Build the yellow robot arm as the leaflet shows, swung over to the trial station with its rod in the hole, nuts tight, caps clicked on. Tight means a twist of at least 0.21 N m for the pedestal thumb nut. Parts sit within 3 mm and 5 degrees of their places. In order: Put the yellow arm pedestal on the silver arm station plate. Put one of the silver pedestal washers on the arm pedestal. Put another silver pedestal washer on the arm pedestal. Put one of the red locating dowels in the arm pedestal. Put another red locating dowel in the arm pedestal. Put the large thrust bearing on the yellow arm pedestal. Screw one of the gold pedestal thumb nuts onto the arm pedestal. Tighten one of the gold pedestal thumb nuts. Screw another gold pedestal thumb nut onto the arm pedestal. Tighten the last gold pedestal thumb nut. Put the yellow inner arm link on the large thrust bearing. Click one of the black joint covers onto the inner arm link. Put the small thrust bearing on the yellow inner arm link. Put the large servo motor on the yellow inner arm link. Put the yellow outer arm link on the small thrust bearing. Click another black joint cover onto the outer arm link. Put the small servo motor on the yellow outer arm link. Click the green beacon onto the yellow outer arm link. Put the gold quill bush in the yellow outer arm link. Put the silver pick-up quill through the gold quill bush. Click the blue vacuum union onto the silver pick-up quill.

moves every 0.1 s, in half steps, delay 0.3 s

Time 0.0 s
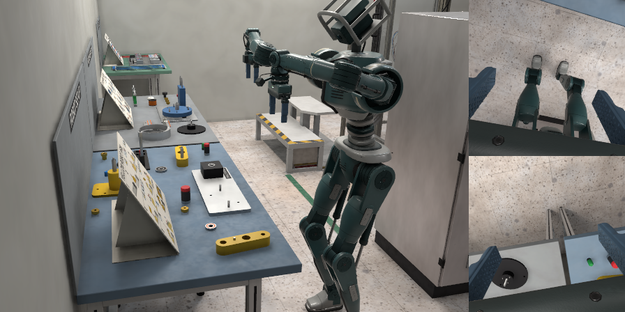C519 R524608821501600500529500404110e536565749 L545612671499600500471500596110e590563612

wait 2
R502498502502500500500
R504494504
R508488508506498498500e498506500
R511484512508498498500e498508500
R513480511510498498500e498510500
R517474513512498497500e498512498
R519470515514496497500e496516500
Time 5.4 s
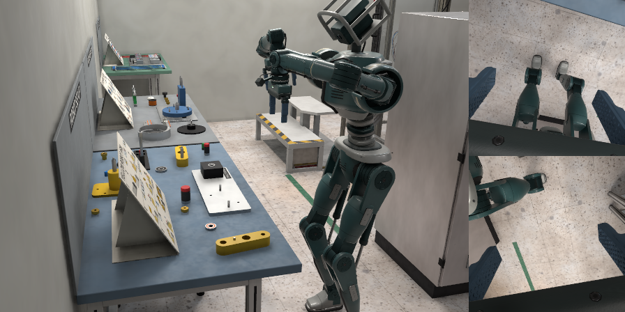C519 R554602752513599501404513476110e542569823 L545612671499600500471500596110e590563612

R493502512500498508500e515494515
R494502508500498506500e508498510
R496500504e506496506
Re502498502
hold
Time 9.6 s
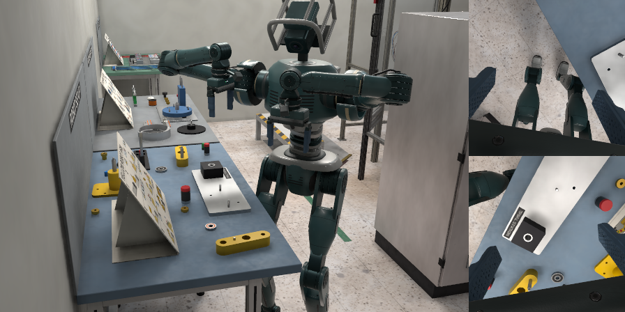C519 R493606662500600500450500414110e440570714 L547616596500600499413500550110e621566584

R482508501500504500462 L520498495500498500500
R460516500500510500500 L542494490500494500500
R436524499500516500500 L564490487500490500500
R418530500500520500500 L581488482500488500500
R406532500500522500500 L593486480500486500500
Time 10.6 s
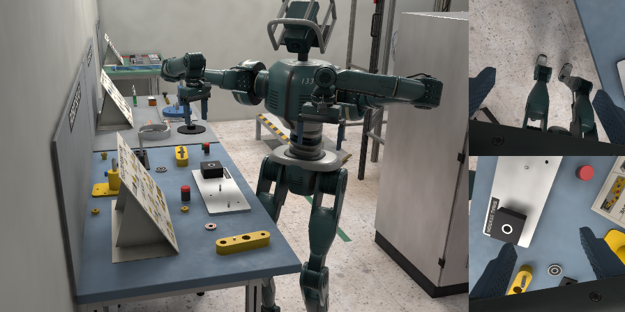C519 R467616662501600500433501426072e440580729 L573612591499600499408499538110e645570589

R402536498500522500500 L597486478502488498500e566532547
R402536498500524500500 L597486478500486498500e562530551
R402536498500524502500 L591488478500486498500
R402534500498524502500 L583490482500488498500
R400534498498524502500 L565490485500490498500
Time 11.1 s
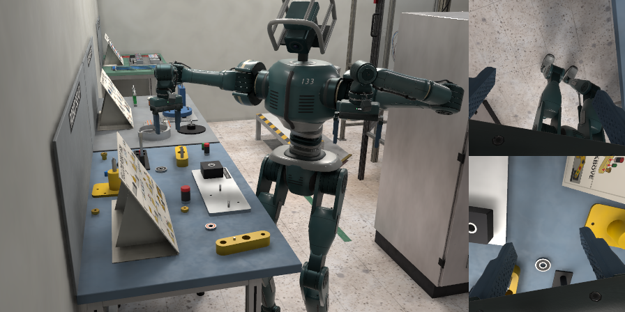C519 R441625662501600501418501442072e441584736 L599608585499600499404499526110e667577602

R400536498500522502500 L544492490
R402536496500522502500 L520496493500498500500
R404534496500524502500
R408532496500522502500e494498458
R416530498498520502500e494496458
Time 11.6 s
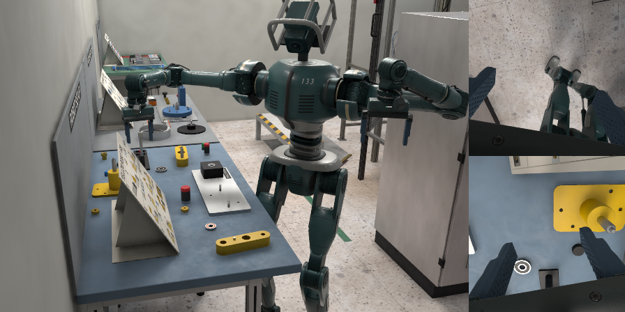C519 R415635662501600501408501461072e440586733 L617606582499600500402500518110e677584612

R434524497498516502500
R456518496500510502500
R478510497
R492502496498502502500
hold
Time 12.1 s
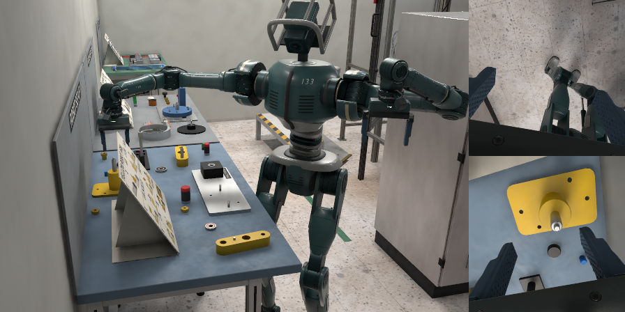C519 R394643661501600501402501478072e438587723 L617606581499600499402499518110e677584612

hold
R500520496
R498540494502500500500
R498548496
R500546496
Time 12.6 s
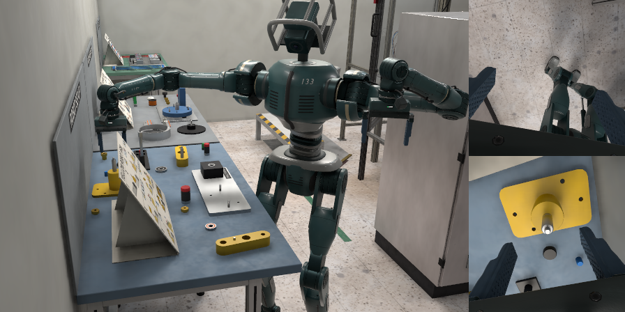C519 R392644661500600500402500480072e438587721 L617606581499600499402499518110e677584612

R502538500
R500528502
R500516500
hold
hold
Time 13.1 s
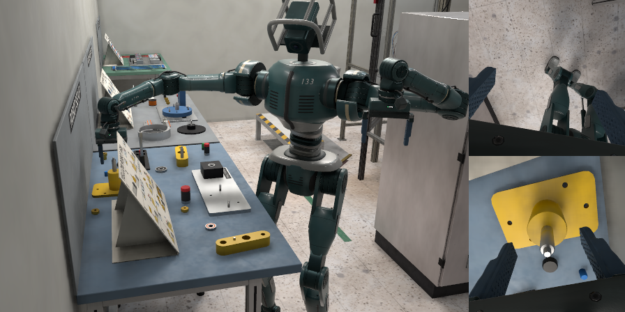C519 R392656660500600501402500480072e438590719 L617606581499600499402499518110e677584612

hold
R500518500
R498534502
R500542502
R500538500
R500532498
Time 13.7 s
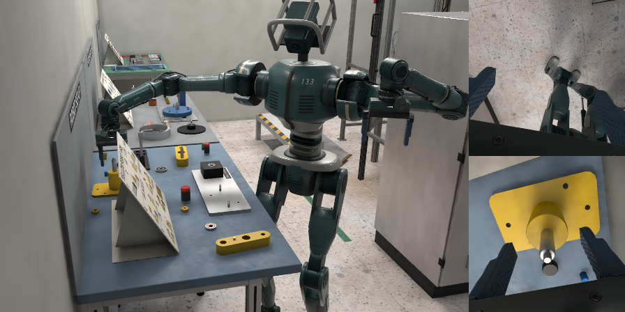C519 R392659660500600501402500480072e438591718 L617606581499600499402499518110e677584612

R500526500
hold
R500504500
hold
hold
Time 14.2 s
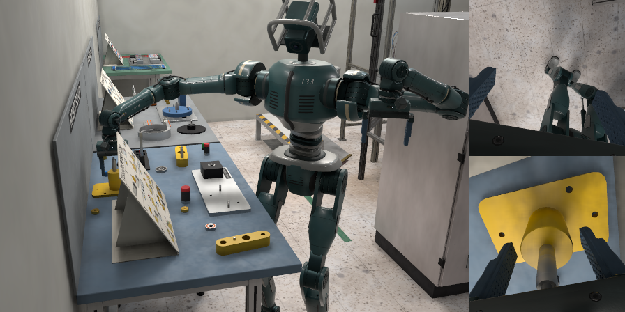C519 R392668660500600501402501480072e438595717 L617606581499600499402499518110e677584612

R500500500500498500460
R500500500500498500460
R500500500500500500460
R500500500500500500460
R500500500500500500460
R500500500500500500490
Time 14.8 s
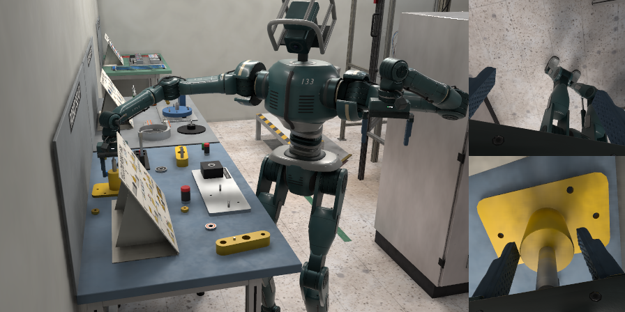C519 R392669660500600501402500479061e438595717 L617606581499600499402499518110e677584612

R500498500500500500490
R500482500500500500490
R500462500
R500442500
R502430500
R504430500498500500500
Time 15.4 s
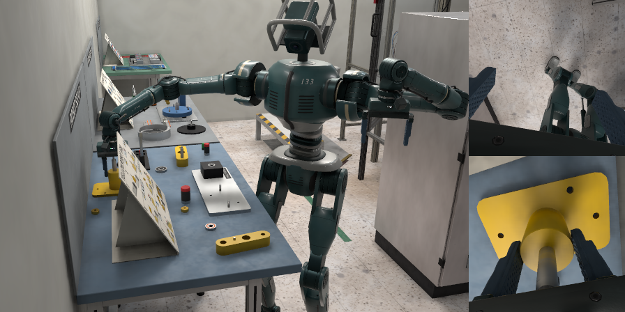C519 R392667660501600501402501479054e438595717 L616606581500600500402500518110e677584612

R504436500498498500500
R506442504
R510440504500496500500
R518436509500492500500
R533436519498488500500
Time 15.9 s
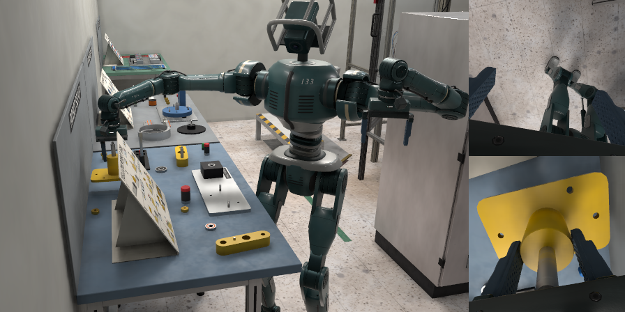C519 R392652661500600501402501478053e438590720 L616606581500600499402500518110e677584612

R558454534498478500500
R582474546500466500500
R598490548502458500500
R602498542500456500500
R607502531500454498500
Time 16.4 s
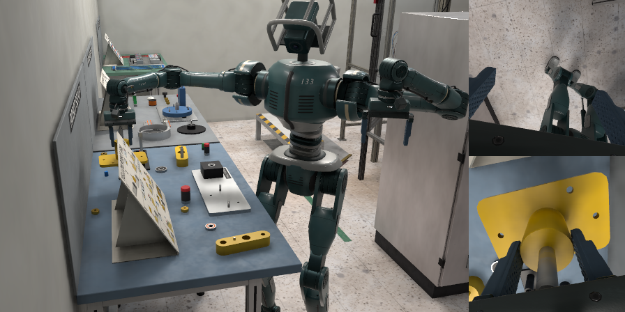C519 R402639666500600500406500465053e439587730 L616606581500600500402500518110e677584612

R609502521500452498500
R611502509500450498500
R612504501500450500500
R610504491502450500500
R609504479502448498500
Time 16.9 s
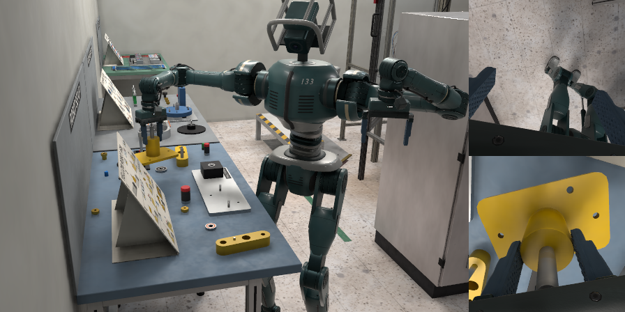C519 R429640676499600500429500429053e445589749 L616606581500600500402500518110e677584612

R607504465500448498500
R604504455500450500500e473490439 Le498500500
R600502448500450500500
R593502440500452500500
R587510432500456498500
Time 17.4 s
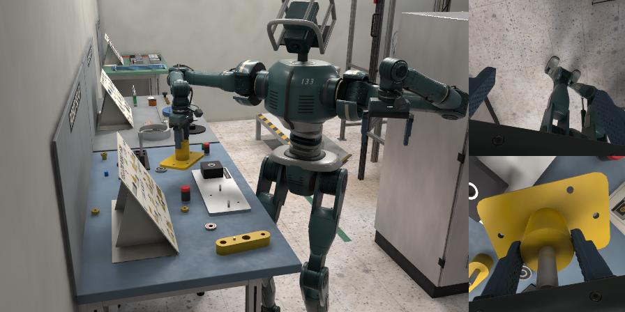C519 R458642671500600500469500405053e445589747 L616606581499600499402500518110e677584612

R577516427500458498500
R567524429500464500500e497500380
R559532435500470500500e503504394
R542528450498478500500e509508422
R527520467500484500500e506508450
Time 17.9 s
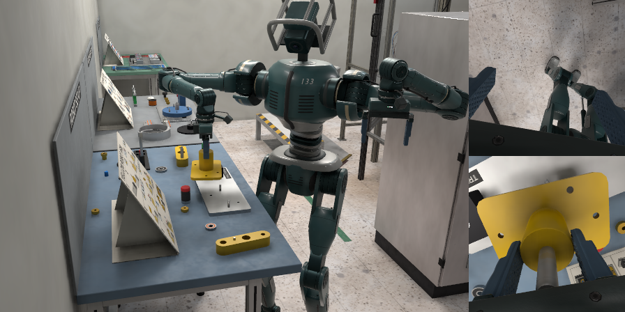C519 R481646654500600500511501401053e438587719 L617606581500600499402500518110e677584612

R511508483e505504476
R504498494e500496494
hold
hold
R517496483
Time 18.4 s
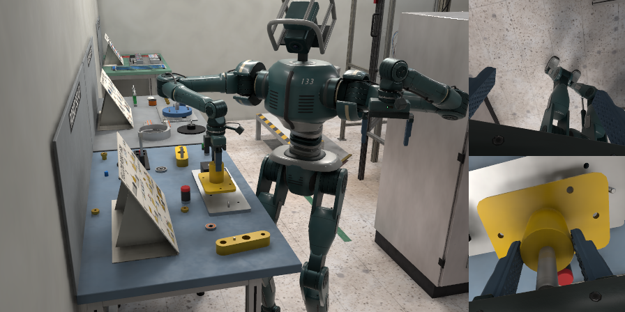C519 R489653645500600501526501403053e440589701 L617606581499600500402500518110e677584612

R533496469498500500500
R536496462
R531498469
R517506481
R506516494
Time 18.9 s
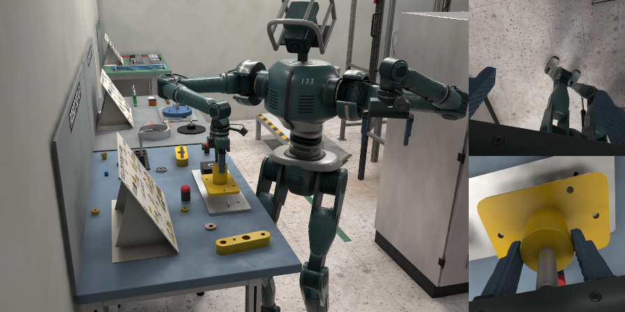C519 R494653640500600500526500403053e441589695 L617606581499600499402500518110e677584612

R500520502
R500516502
R500514500
R502514500
R500508500
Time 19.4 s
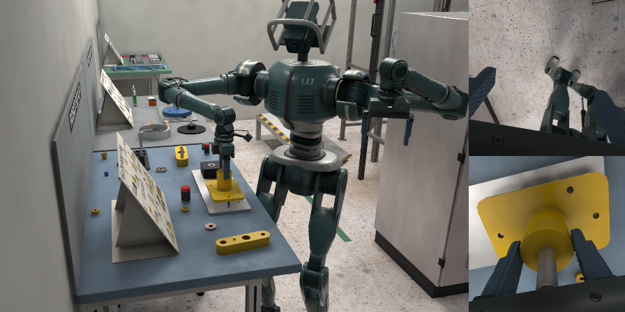C519 R497658637500600499526500403053e443591689 L617606581499600499402500518110e677584612

hold
hold
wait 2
R502494500500500502500
R502496500
R502504500
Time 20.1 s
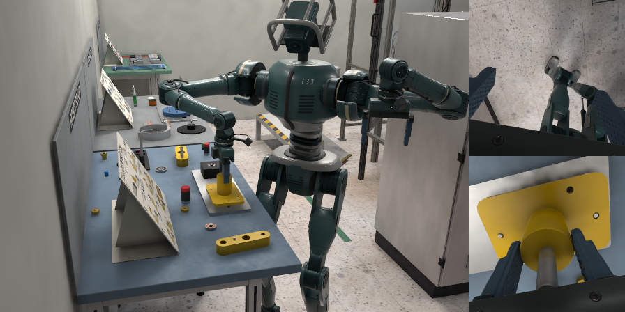C519 R497661637500600500526500403053e443593689 L617606581499600499402500518110e677584612

R500510502
R500510500
R500510500
hold
hold
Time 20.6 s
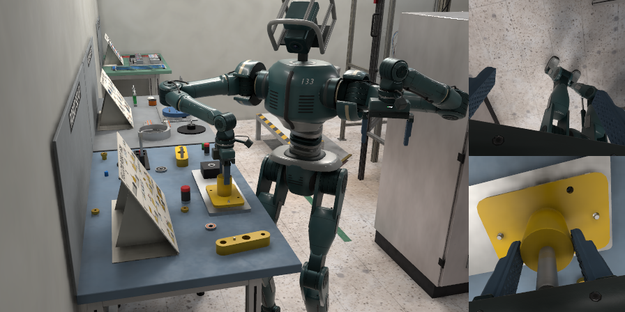C519 R497663637499600500526501403054e443594688 L617606581499600499402500518110e677584612

hold
hold
R500500500500500500510
hold
hold
hold
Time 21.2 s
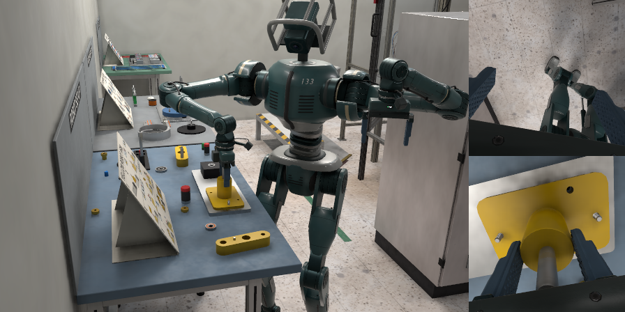C519 R497665637499600500526500403053e443595688 L617606581499600499402500518110e677584612

R500498502
R500482502
R500462500
R500450500
R500446502e498468502
R498446504
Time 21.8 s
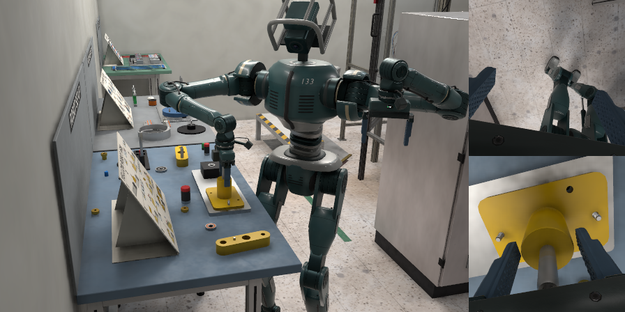C519 R497663637499600500526500403063e443594688 L617606581499600499402500518110e677584612

R496446506500502500500
R487448517500508500500
R475452529500514500500
R456472554500524500500
R441494573500532500500
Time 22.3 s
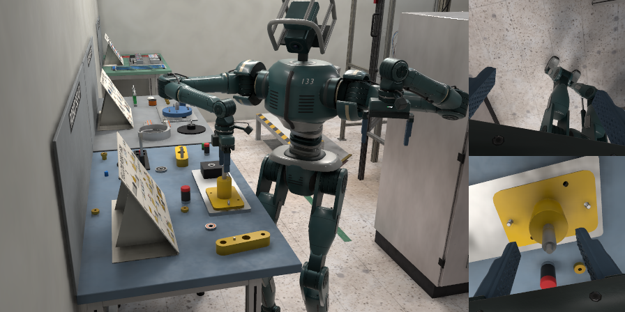C519 R496649638499600500525500403063e442587690 L617606581499600499402499518110e677584612

R432508585502538500500
R430514587502538500500
R432516587500538500500
R432516587500538500500
R430514587502538500500
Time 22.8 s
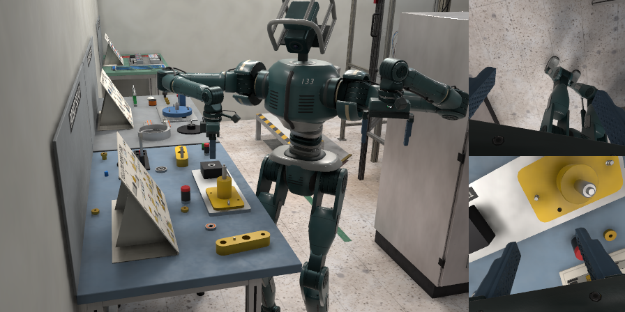C519 R484643653499600500501500400063e438586713 L617606581499600500402499518110e677584612

R430514585502538500500
R432516585500538500500
R430516587500540500500e565508603
R430516587500538500500e566512591 Le498502498
R432516585502538500500e563510573
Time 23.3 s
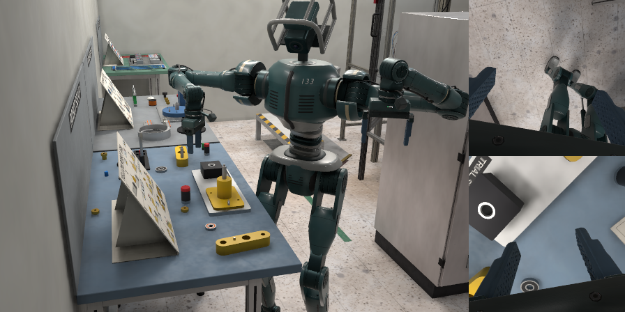C519 R465647676499600500466500406063e446589749 L617606581499600500402499518110e677584612

R432516585502538500500e559504559
R430516587500538500500e556502550
R430516587500538502500e554502546
R430516587500538502500e543502532
R432516585500538500500e533502523
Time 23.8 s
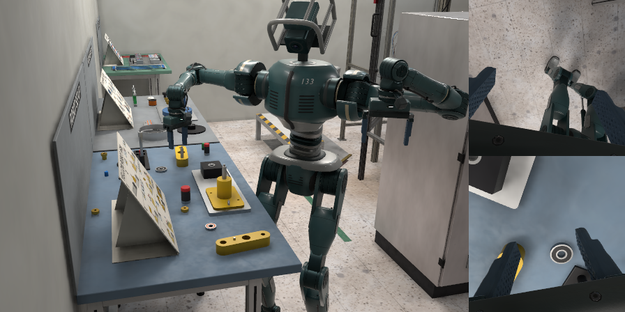C519 R446651699500600500435500424063e463591773 L617606581499600499402499518110e677584612

R430518587500538500500e525500517
R430520585500538502500e519504511
R432522585502538502500e506504504
R432524583502538500500e498502498
R432528583500538500500e492506494
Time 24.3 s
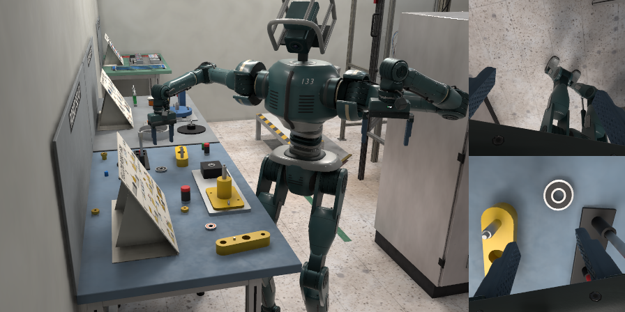C519 R427656722500600500412500452063e474591781 L617606581499600499402499518110e677585612

R432530583500536502500e486504491
R434534583500536502500e477510485
R435532579500536500500e471510479
R439528573500534500500e469508475 L500500500
R452522556502526502500
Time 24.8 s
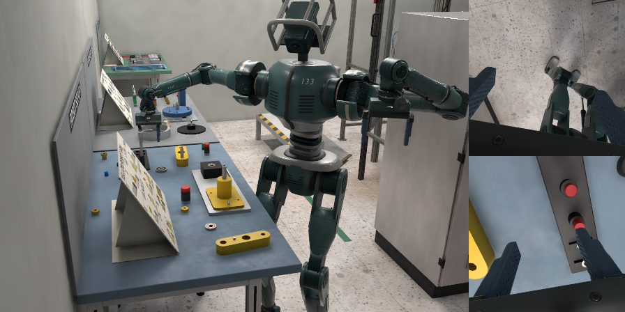C519 R408663745500600500401500485063e473593781 L617606582499600500402500518110e677584612

R468514535502516502500
R483506517500508502500
hold
hold
hold
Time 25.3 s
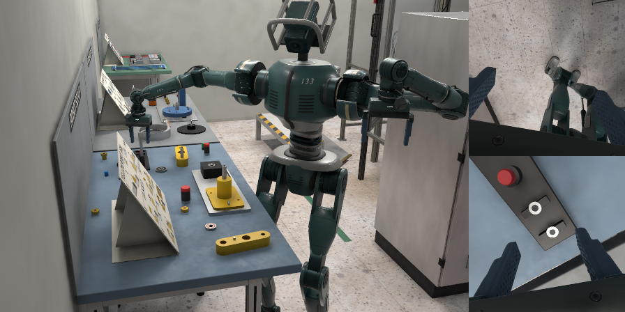C519 R394670762500600500401500512063e466595775 L617606582499600499402500518110e677584612

R500516500502500500463
R500530500
R500534500
R500532500
R500528500500498500500
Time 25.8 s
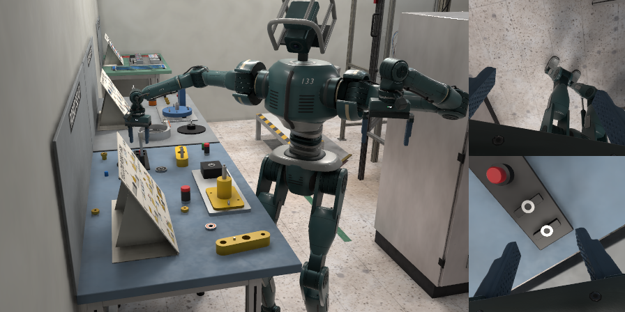C519 R393671763500600501401500513060e465595774 L617606581499600499402499518110e677584612

R498522500
hold
R500502500
hold
hold
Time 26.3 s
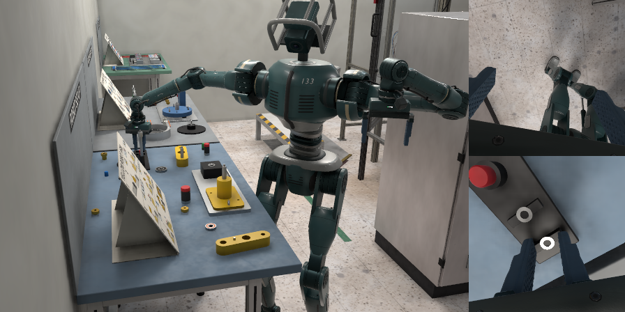C519 R393679763500600501401500512027e463596772 L617606581499600499402499518110e677584612

R500502500500500500474
hold
hold
hold
hold
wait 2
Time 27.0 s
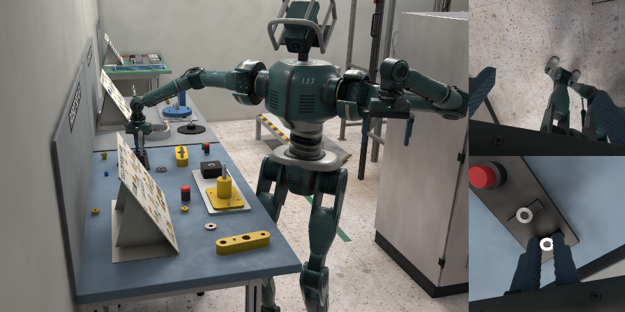C519 R393679763500600501401500512014e463596772 L617606581499600499402499518110e677584612

hold
R500484500
R500464498e511498512
R506452492e515498515
R515452481
R532460459500502500500
R547468436
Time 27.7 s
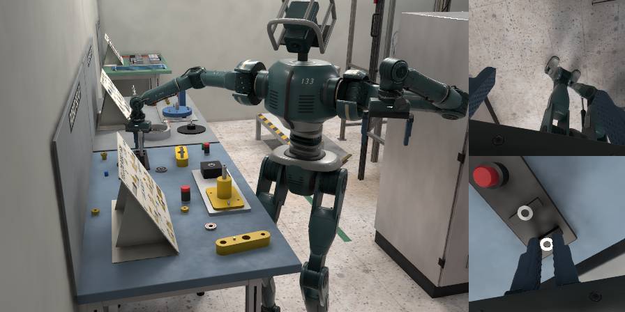C519 R393675763500600501401500512014e464595773 L617606581499600499402500518110e677584612

R557470421500502498500e529496521
R562472415
R564474411498502498500
R564476411500504498500e510496508
R566476411e502500502
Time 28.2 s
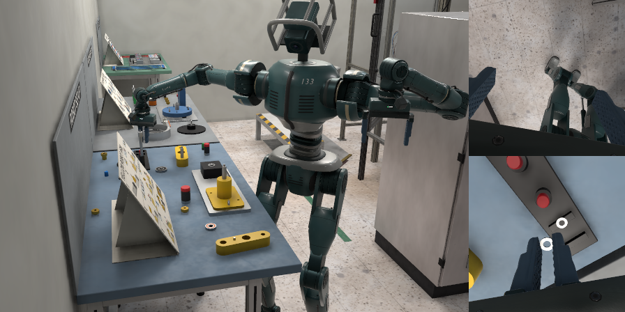C519 R403665750500600501401499514014e471593779 L617606581499600499402500518110e677584612

R564476411498502498500e494498496
R566480411498502498500e486496491
R566482409e477502483
R566482409500502500500
R564484411
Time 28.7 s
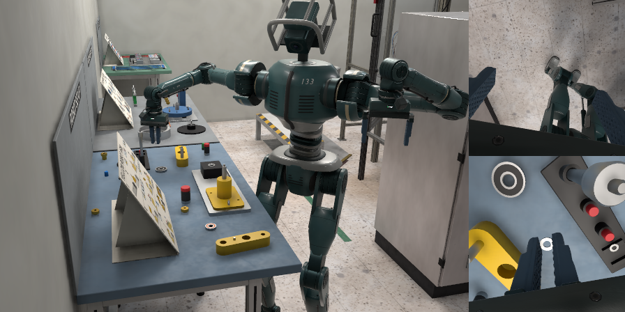C519 R421658727500600501401499516014e473592780 L617606581499600499402500518110e677584612

R566486411500502498500
R566486411500504498500
R566486411e446502446
R566484409498502498500
R564484411
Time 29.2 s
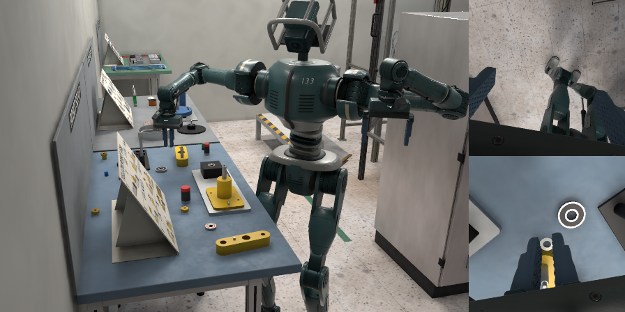C519 R439654703499600501402499518014e464591773 L617606582499600499402500518110e677584612

R564486411500502500500
R566484411500504500500
R566484411
R566486411498502498500
R566484409498502498500
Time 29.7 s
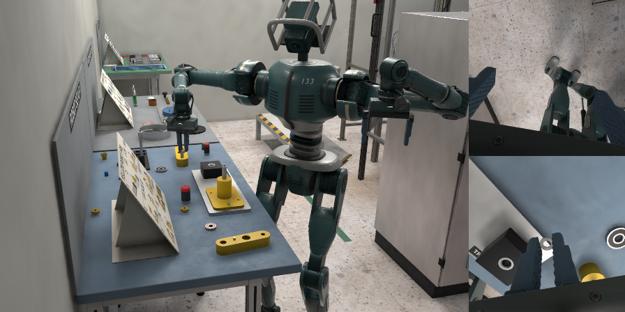C519 R456650679500600501402499520014e448590754 L617606582499600499402500518110e677584612

R566484411e482480375
R566486411500502500500
R566486411500504500500
R566488411
R564496413498502500500
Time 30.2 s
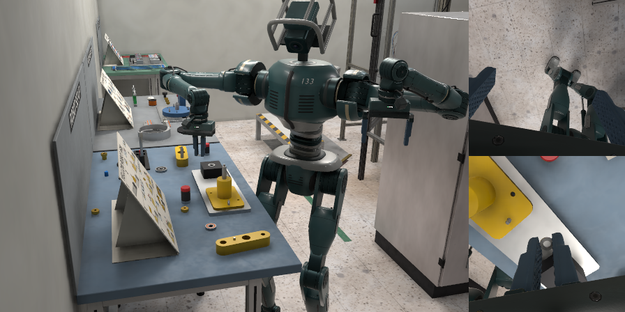C519 R475646655500600501402500522014e438586721 L617606581500600499402500518110e677584612

R562510415498502500500
R549546432e528514419
R538580448
R528594461
R525590467498502500500
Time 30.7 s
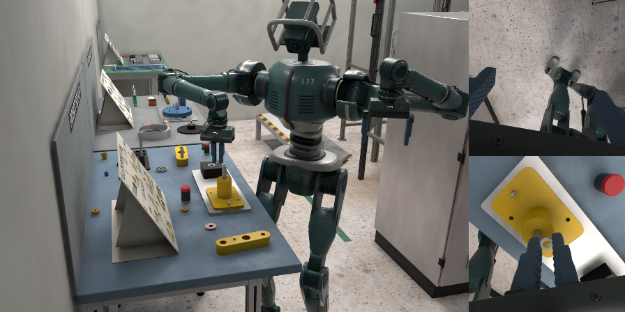C519 R493644632500600501403500524014e443584688 L617606581499600499402500518110e677584612

R517572475
R509548484
R504524494
hold
hold
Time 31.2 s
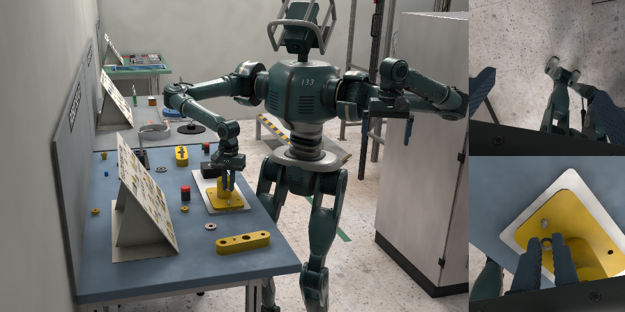C519 R501666621500600501403500526014e450594674 L617606581499600499402499518110e677585612

R498500500
hold
R498508500494500502500
R496514500488500503500
R498518500488500503500
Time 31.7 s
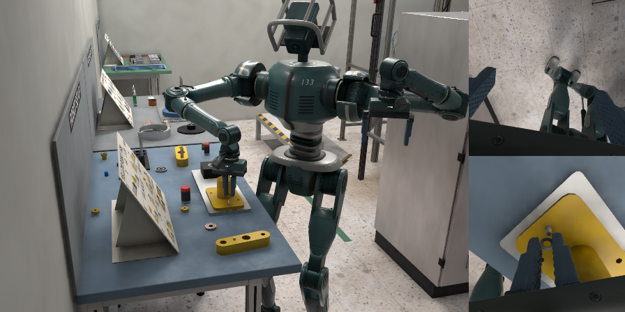C519 R502669620500600500403500525014e451596674 L617606581499600499402500518110e677585612

R498518500
R500520500498500500500
R500522500
R500520502
R500518502
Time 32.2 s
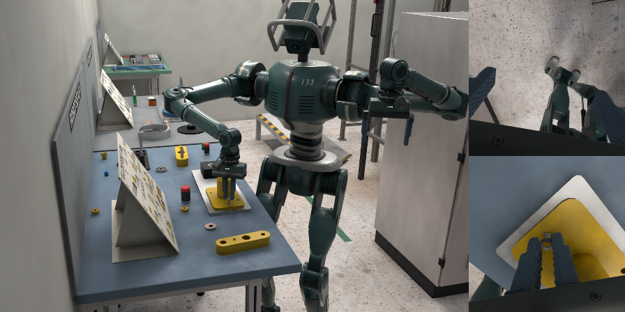C519 R501673620498600493403500526014e450598675 L617606581499600499402499518110e677585612

R500516500500500500500
R500514500
R500508500
hold
hold
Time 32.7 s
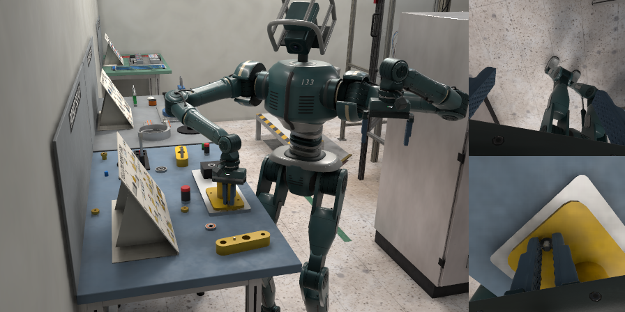C519 R501677620498600493403500526014e450600675 L617606581499600499402499518110e677585612

R500488502
R500468502e496478502
R500456500e496472502
R500460500e496476502
R500476500
hold
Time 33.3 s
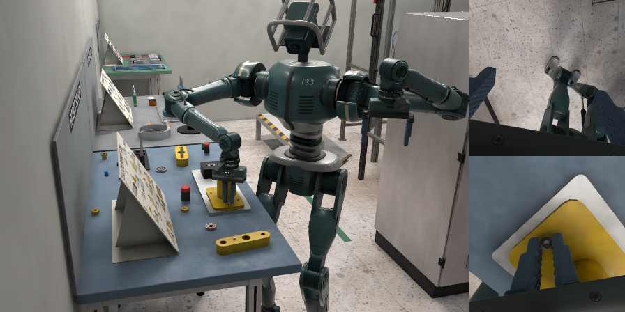C519 R501674620498600493403500525014e450599675 L617606581499600500402500518110e677585612

R500498498
hold
R500502500
R500514500506500498500
R500528500512500497500
